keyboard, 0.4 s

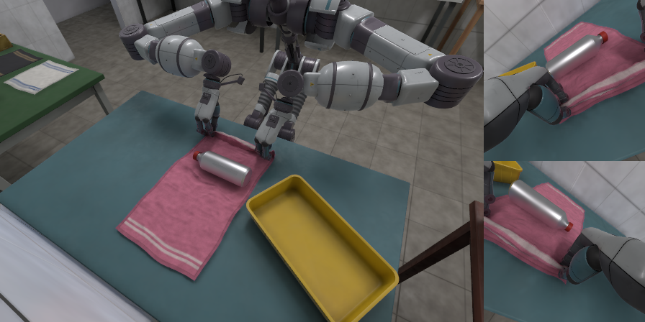R -139 655 708, 0 100 0, -49 1 -87, 0, tips 20 45 154, 28 63 155, 6 62 154. L 66 656 590, 0 100 1, 49 0 87, 0, tips 23 -46 152, 32 -64 154, 5 -59 153. Base. Camera 676, -2 76 65, 100 3 0

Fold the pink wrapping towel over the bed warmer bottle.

R> a5 r30 s13 L> a8 r30 s11 thumb 0 -1 -1
